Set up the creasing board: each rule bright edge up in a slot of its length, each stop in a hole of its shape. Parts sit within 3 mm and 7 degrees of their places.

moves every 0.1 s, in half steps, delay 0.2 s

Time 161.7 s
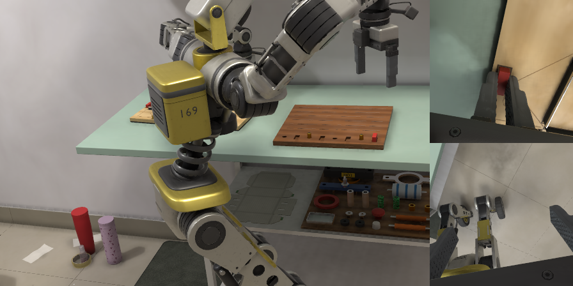C525 R575629590500600500536500407110e534577531 L502703796500600500456501410011e446630754

hold
L500500500500500500500
hold
L500498500
L500490500
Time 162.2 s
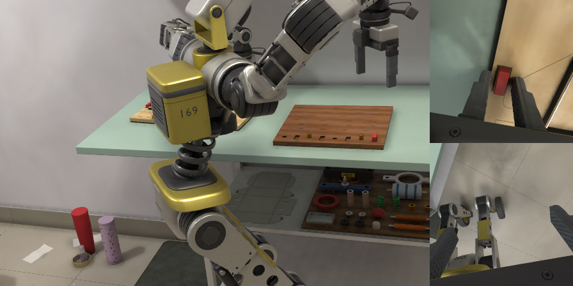C525 R575629590500600500536500407110e534577531 L502703796500600500456500410026e446630754

L503482499
L508470490500494500500
L517462476500488500500
L531464453500478500500
L546472433499468502500
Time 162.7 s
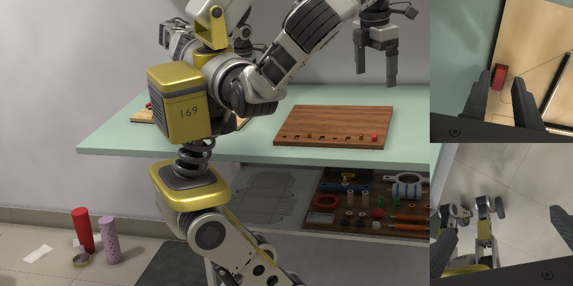C525 R575629590500600500536500407110e534577531 L504697793501600500460500408026e445629754

L559480414499464502500
L566486404500464500500
L568492399501464498500e533506507
L568498399498464499500e545510509
L570502399498464499500e556512509
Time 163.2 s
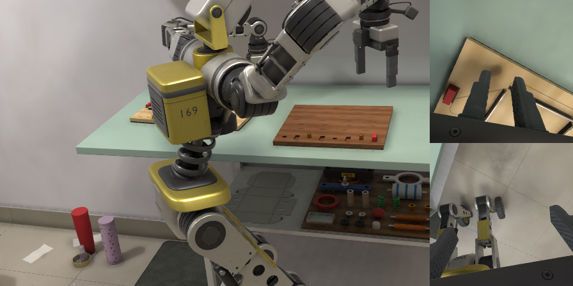C525 R575629590500600500536500407110e534577531 L519692771500600501490501401026e449630755

L569500401500464500500e561518506
L568498399500464500500
L568500399498464499500
L568502399498464499500
L568500399498464499500
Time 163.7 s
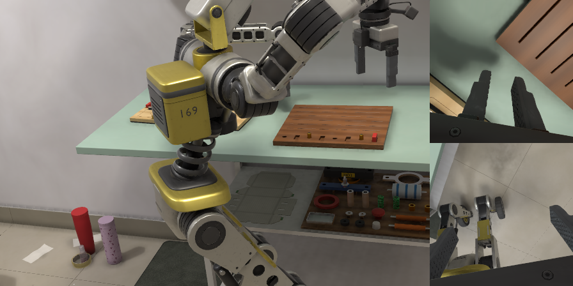C525 R575629590500600500536500407110e534577531 L538692743500600500523500403026e467635756

L570500399500462500500
L569500401500462500500
L568500400500464500500e597512463
L568500399498464499500e595506456
L568500399499464497500
